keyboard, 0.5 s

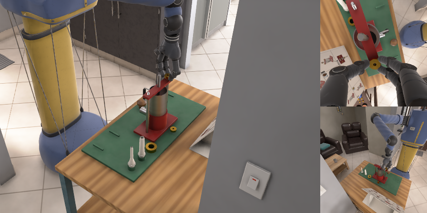R 79 890 1330, -1 100 1, -54 -1 84, 20, tips 0 -22 175, 15 21 177, -15 21 177. Base. Camera 2030, 3 63 78, 100 -5 0

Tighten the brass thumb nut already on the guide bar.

> a2 r1 e52 x15 middle 0 1 0
